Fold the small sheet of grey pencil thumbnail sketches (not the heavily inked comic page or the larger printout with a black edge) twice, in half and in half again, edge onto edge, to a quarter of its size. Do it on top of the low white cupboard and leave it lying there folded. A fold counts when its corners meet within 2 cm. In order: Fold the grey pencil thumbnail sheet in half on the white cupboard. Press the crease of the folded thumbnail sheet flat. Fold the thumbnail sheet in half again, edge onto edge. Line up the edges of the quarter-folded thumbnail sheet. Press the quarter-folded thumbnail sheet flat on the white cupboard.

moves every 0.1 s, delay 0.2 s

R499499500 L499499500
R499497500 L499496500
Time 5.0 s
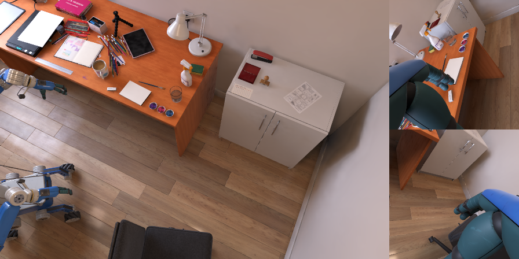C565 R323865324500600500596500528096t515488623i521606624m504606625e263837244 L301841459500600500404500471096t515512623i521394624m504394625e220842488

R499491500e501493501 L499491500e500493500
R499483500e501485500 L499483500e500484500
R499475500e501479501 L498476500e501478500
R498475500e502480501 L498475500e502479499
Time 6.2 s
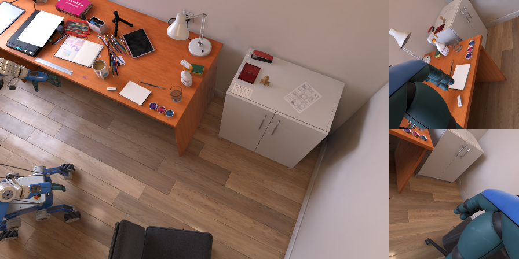C565 R323841324500600500596500528096t515488623i521606624m504606625e264815244 L301817459500600500404500471096t515512623i521394624m504394625e221820488

R499487500e500484500 L498487500e497486501
Re500493500 L499494500
hold
hold
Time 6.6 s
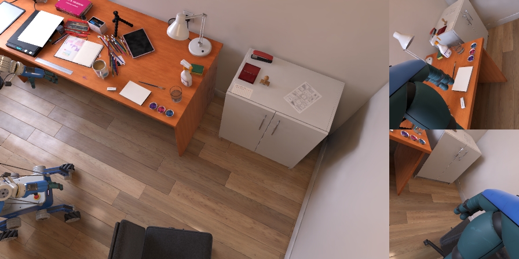C565 R323837324500600500596500528096t515488623i521606624m504606625e263808244 L301813459500600500404500471096t515512623i521394624m504394625e220813488

L499498500
hold
hold
B502500500
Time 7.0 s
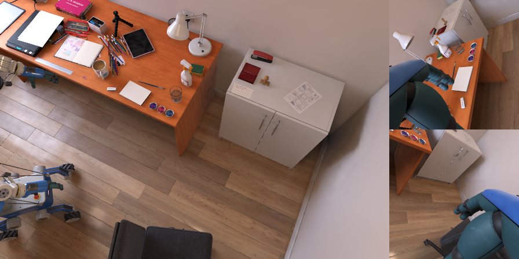C565 R323837324500600500596500528096t515488623i521606624m504606625e263808244 L301813459500600500404500471096t515512623i521394624m504394625e220813488

B506500499
B511499498
B516499497
B521499496
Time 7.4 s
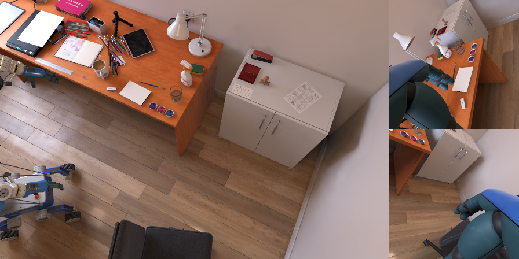C565 R325837324500600500596500528096t515488623i521606624m504606625e265808244 L303812460500600500404500471096t515512623i521394624m504394625e223813488

B526499495
B531498495
B536498494
B540498493
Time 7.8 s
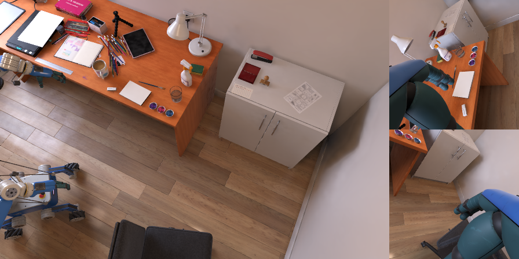C565 R335837325500600500596500527096t515488623i521606624m504606625e274808246 L315812461500600500404500473096t515512623i521394624m504394625e235813490

B544498492
B548498492
B551497491
B555497490
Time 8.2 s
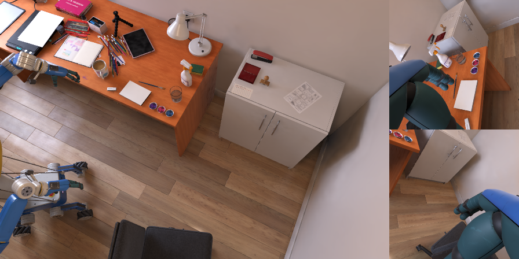C565 R352837326500600500597500524096t515488623i521606624m504606625e290808248 L335812462500600500403500475096t515512623i521394624m504394625e256813493

B560497490
R500499499 B562497489
B565496488
B568496488
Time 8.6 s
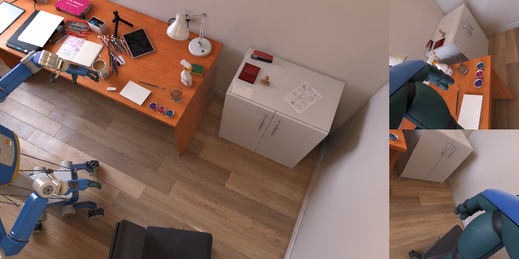C565 R375837327500600500598500521096t515488623i521606624m504606625e310808250 L363812463500600500402500478096t515512623i521394624m504394625e284813497

B570496488
B571496488
B574496487
B575496487
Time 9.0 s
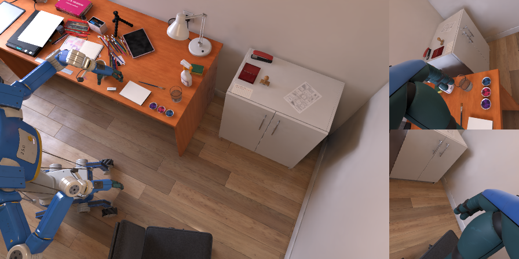C565 R407837326500600500598500517096t515488623i521606624m504606625e335808252 L400812463500600500402500482096t515512623i521394624m504394625e318813499

B575495487
B577495486
B576495486
R499499499 B576496487
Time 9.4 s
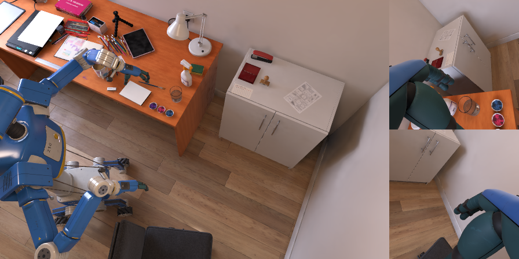C565 R433837325500600500599500514096t515488623i521606624m504606625e362808253 L431813462500600500401500485096t515512623i521394624m504394625e355813501

B576496487
B575496487
B574496487
B573496487
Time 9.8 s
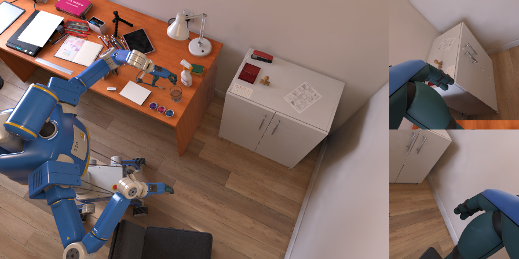C565 R463837322500600500599500510096t515488623i521606624m504606625e390808254 L467813459499600500401499489096t515512623i521394624m504394625e392813501

B571496487
B569496488
B566496489
B565496489
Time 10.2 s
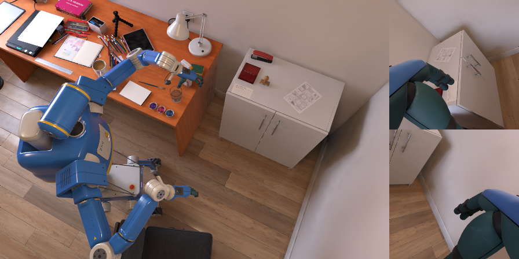C565 R492837318500600500600500506096t515488623i521606624m504606625e415808253 L500813455499600500400499493096t515512623i521394624m504394625e427813500

B561496489
B558497489
B554497490
B552497491
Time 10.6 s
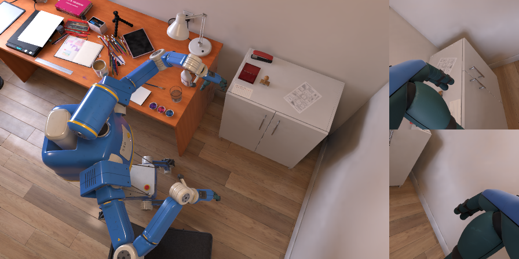C565 R516837314500600500600500503096t515488623i521606624m504606625e438808251 L529813451499600500400499496096t515512623i521394624m504394625e457813498

B547497492
B543498493
B538498493
B534499494
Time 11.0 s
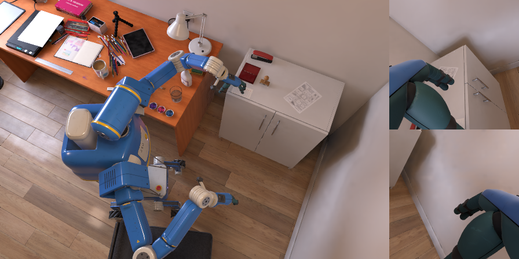C565 R535837311500600500600500501096t515488623i521606624m504606625e455808250 L551813446499600500400499499096t515512623i521394624m504394625e481813496

B529499495
B524499496
B519499497
B514499497
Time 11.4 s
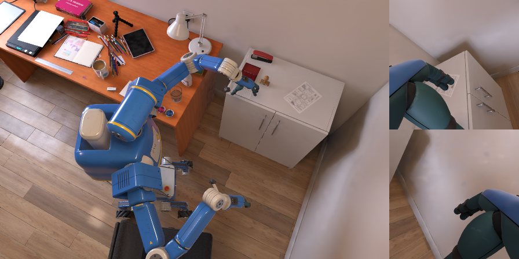C565 R547837308500600500600500499096t515488623i521606624m504606625e466808248 L566813444499600500400499500096t515512623i521394624m504394625e495813494

B509499498
B505500499
B505500500
B510500501
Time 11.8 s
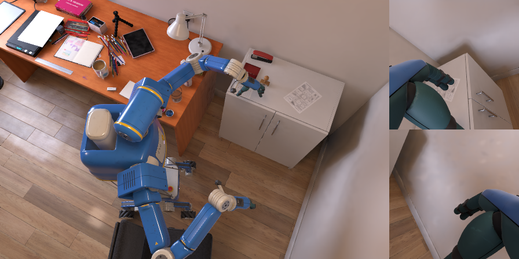C565 R550837307500600500600500498096t515488623i521606624m504606625e469808248 L570813443499600500400499501096t515512623i521394624m504394625e501813494

B519500502
B529501502
B538501502
B546500503
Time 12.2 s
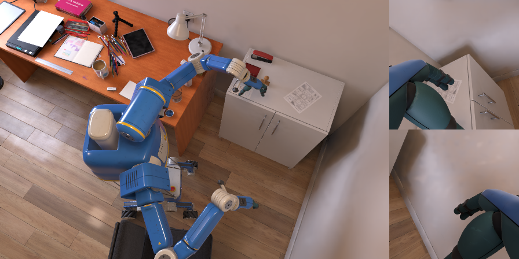C565 R557836308500600500600500499096t515488623i521606624m504606625e477808248 L575812443500600500400500500096t515512623i521394624m504394625e508813494

B553500504
B559501504
B563501504
B567501504
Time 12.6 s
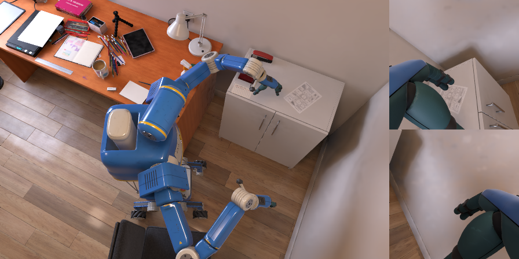C565 R580837309500600500600500500096t515488623i521606624m504606625e500808249 L597812445500600500400500499096t515512623i521394624m504394625e528813495

B569501505
B571501505
B573501505
B571501505
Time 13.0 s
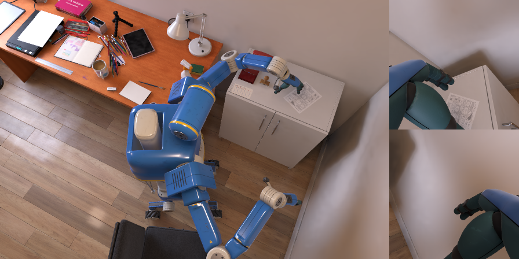C565 R611837312500600500600500501096t515488623i521606624m504606625e532808250 L626812448500600500400500498096t515512623i521394624m504394625e556813497

B568501505
B564501504
B561501504
B555501504
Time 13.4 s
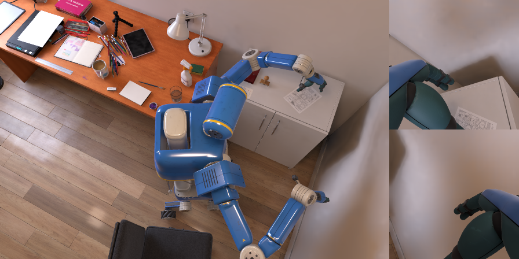C565 R644837315500600500600500503096t515488623i521606624m504606625e562808252 L658813451499600500400499496096t515512623i521394624m504394625e583813499

B548501503
B541501503
B533500502
B524500502
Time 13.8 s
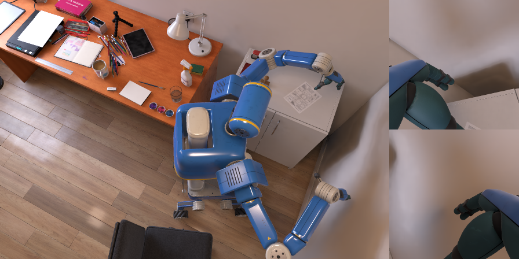C565 R663837317500600500600500504096t515488623i521606624m504606625e585808254 L675813453499600500400499496096t515512623i521394624m504394625e603813501

B515500501
B506500501
B502500507
B501499518
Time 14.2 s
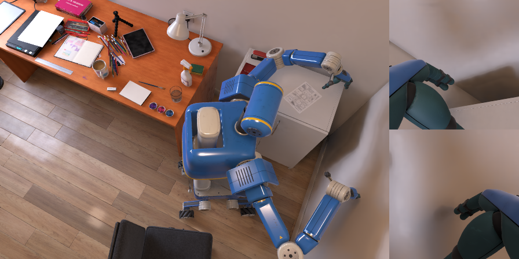C565 R671837318500600500600500504096t515488623i521606624m504606625e593808254 L682813454499600500400499495096t515512623i521394624m504394625e610813501

B502498531
B503497544
B505497555
B506496564
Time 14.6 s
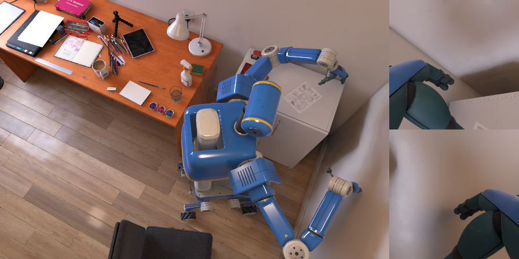C565 R676837328500600501599500513096t515488623i521606624m504606625e605808258 L676812465500600500401500487096t515512623i521394624m504394625e601813506

B506496570
B506496575
B506496577
B506495576
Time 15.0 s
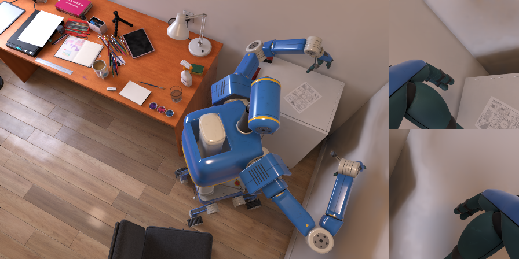C565 R687837356500600500595500532096t515488623i521606624m504606625e631808273 L659813490500600500406500467096t515512623i521394624m504394625e577813515

B506496573
B506496568
B505497559
B504497550
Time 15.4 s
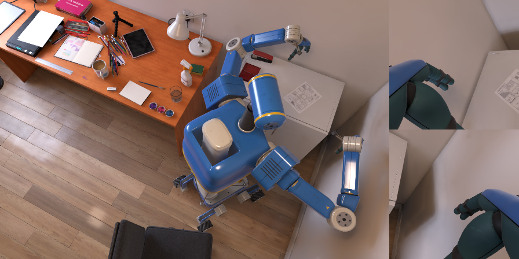C565 R693837390500600500584500554096t515488623i521606624m504606625e656808294 L634813514500600500416500446096t515512623i521394624m504394625e551813518

B503498538
B502498526
B501499512
hold
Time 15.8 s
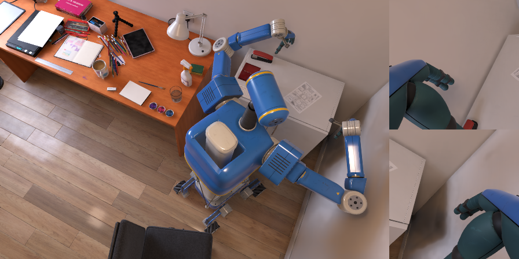C565 R692837405500600500578500562096t515488623i521606624m504606625e667808307 L621813522500600499422500437096t515512623i521394624m504394625e536813518

hold
hold
hold
hold
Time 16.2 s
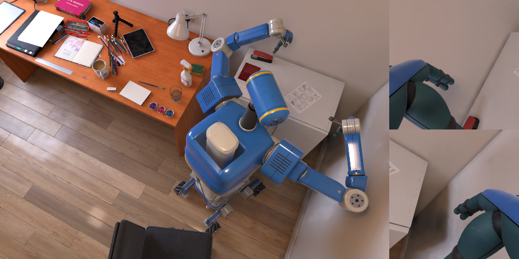C565 R692837405500600500578500562096t515488623i521606624m504606625e667808308 L621812522500600500422500437096t515512623i521394624m504394625e536813518

hold
Li499500500m500513500
Li496500500m500539491
Li495500500m501556468
Li496500500m502545454
Lm502522461
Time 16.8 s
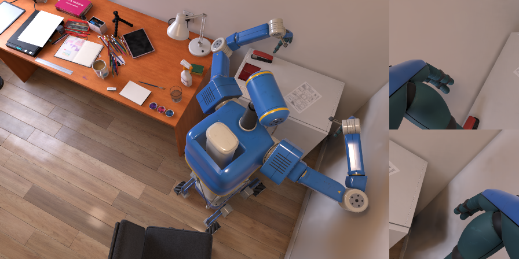C565 R692837405500600500578500562096t515488623i521606624m504606625e667808308 L621813522500600500422500437088t515512623i519395624m504423621e536813518

hold
Lm500501493
hold
Lm500500499
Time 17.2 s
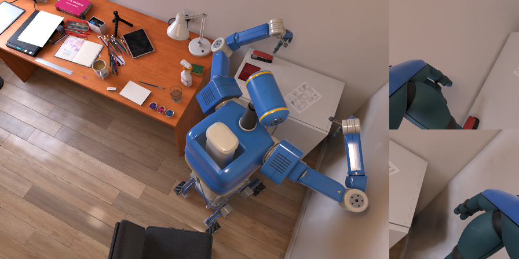C565 R692837405500600500578500562096t515488623i521606624m504606625e667808308 L621813522500600500422500437072t515512623i516395624m506456576e536813518

R497500501501500501500
R493502505503500504500
R488504509505501508500e502501504
R484506513507502512500e502503502
R479508517509503516500e503503505
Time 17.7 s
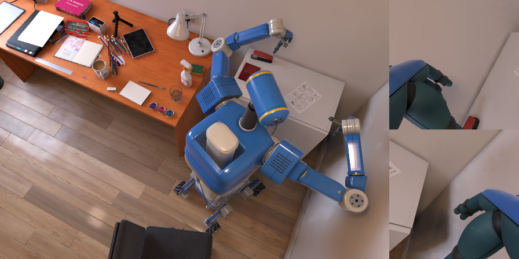C565 R690838407494600504579502562096t515488623i521606624m504606625e668809308 L621813522500600500422500437072t515512623i516395624m506456574e536813518

R473509521511503521500e503506505
R468507524513505525500e503505506
R464505526514507529500e503506507
R461502528514509534500e503508506
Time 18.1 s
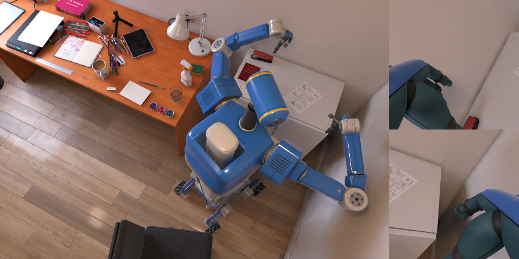C565 R680841414471595516579514560096t515488623i521606624m504606625e669810310 L621812522500600500422500437072t515512623i516395624m506456574e536813518

R460497530514511539500e504508509
R460492531512513543500e505508510
R463487532511516547500e505510510
R469482532509518552500e504511509
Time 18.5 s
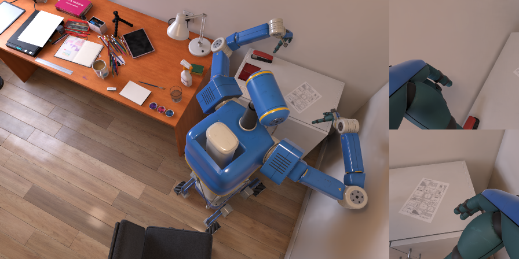C565 R661840428430559540570548553096t515488623i521606624m504606625e670813313 L621813522500600500422500437072t515512623i516395624m506456574e536813517

R476479531506520556500e504512510
R485478530502522560500e504511510
R495480530499524563500e504510512
R507486530495525566500e504511512
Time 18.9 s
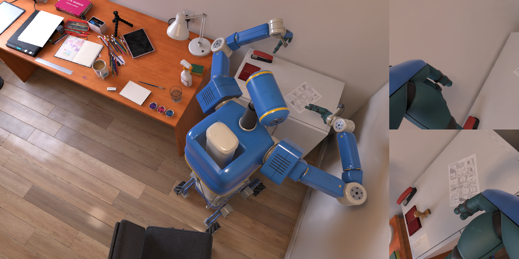C565 R651831440421503561537582544096t515488623i521606624m504606625e672817317 L621813522500600500422500437072t515512623i516395624m506456574e536813518

R516495529492525567500e504511513
R524507527489526569500e504510514
R529520524485527571500e504509514
R531534520483527571500e504509515
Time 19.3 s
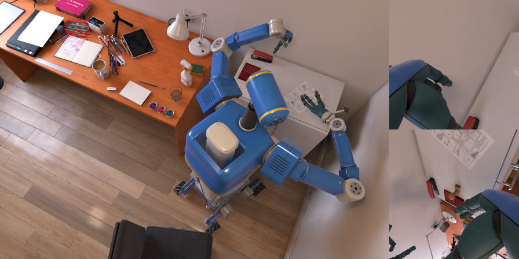C565 R658827455479455587457584533096t515488623i521606624m504606625e673821322 L621812522500600500422500437072t515512623i516395624m506456574e536813517

R531543516482527569500
R533539514484528562500
R538524513487529554500
R540509513489528546500e509489522
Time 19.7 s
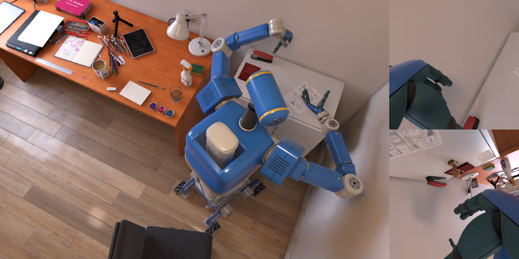C565 R672842462539486591416535541096t515488623i521606624m504606625e674825328 L621813522500600500422500437072t515512623i516395624m506456574e536813518

R536502511490527542500e509487523
R528502508490526540500e509484523
R520503504490524538500e508483522
R513504501490523536500
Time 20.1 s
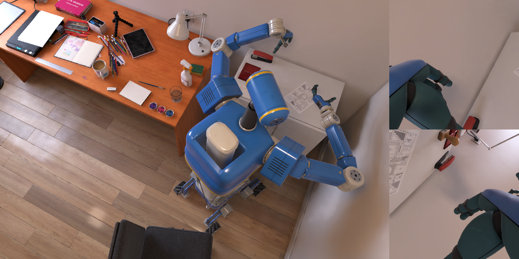C565 R688849467564535568430492571096t515488623i521606624m504606625e678820337 L621813522500600500422500437072t515512623i516395624m506456574e536813518

R506504499489521534500
R501505495488520532500
R499508489487519529500
R499512481486518526500e501497507
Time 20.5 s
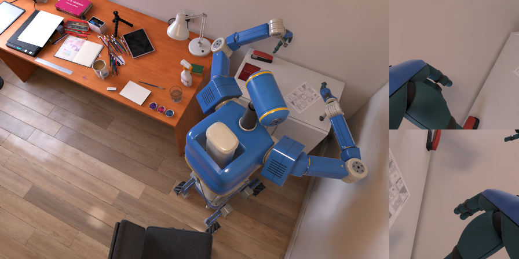C565 R693853466554575539464478591096t515488623i521606624m504606625e680814345 L621813522500600500422500437072t515512623i516395624m506456574e536813518

R499513475485516524500e500502503
R497513473486513522500e500501502
R495510474487511519500e500501501
R492506477488509517500e500502501
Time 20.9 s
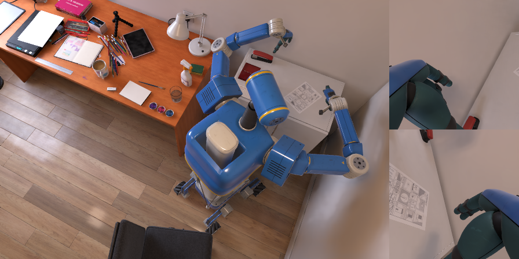C565 R691860456525596507496493600096t515488623i521606624m504606625e680813346 L621813522500600500422500437072t515512623i516395624m506456574e536813518

R491504481489507515500e500502502
R492502485492505512500e500502502
R493500488494503509500
R495500491496502506500
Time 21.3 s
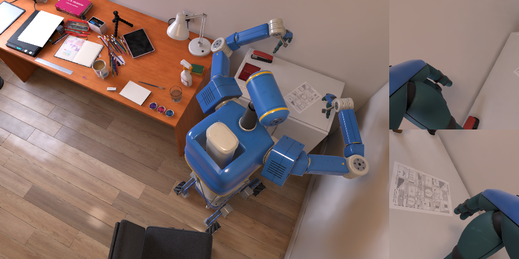C565 R688862448506599492506508599096t515488623i521606624m504606625e680813346 L621812522500600500422500437072t515512623i516395624m506456574e536813518

R497499495497501503500
hold
hold
hold
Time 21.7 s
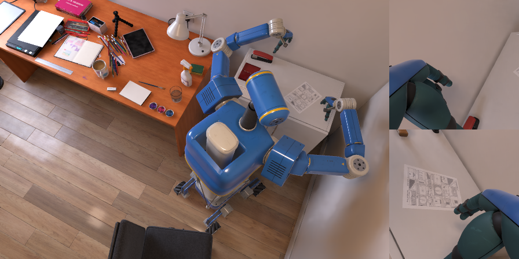C565 R686862445499599486508514599096t515488623i521606624m504606625e680813346 L621813522500600500422500437072t515512623i516395624m506456574e536813518

hold
R499498499
R499497499
hold
R499498499
hold
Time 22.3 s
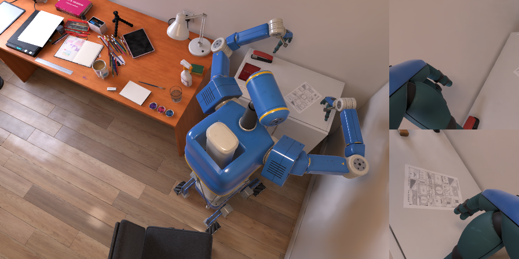C565 R686862445499599486508514599096t515488623i521606624m504606625e680813346 L621813522500600500422500437072t515512623i516395624m506456574e536813518

hold
R499503518501499500500 L508514488501500496500t500492501i499513501
R499507538502498500500 L517530477502499492500t500488501i499517501
R499510549503497500500 L521539471502499489500t500486501i500515501
R500510547503497500500 L520537471502499489500t500488500i500513500
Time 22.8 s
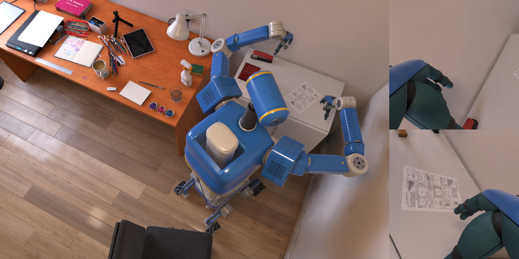C565 R686863452499599487506513599096t515488623i521606624m504606625e680815353 L625818517505600501423505437058t515505624i515407625m506456574e536818517

R499510543503496499500 L517535468502499489500t500487500i500513500
R499510539503496499500 L515533466503499489500t500487500i500512500
R499512537503497499500 L513532465503499489500t500488500i500505500
R500513536503497499500 L512532465503499489500t500499500
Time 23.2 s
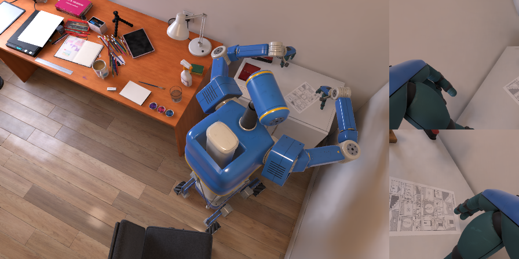C565 R685868470499600490501510600096t515488623i521606624m504606625e677819369 L633833506520598505425519436034t515489624i515423625m506456574e536830514

R500515532503497499500 L510530465502499489500t500497499i500506499m500500499
R500516530503497500500 L509529464502500489500t500497500i500502500m500499500
R499518526503497500500 L507527464502499490500m500500501
R499518523503497499500 L505526464503499490500i500501500m500500501
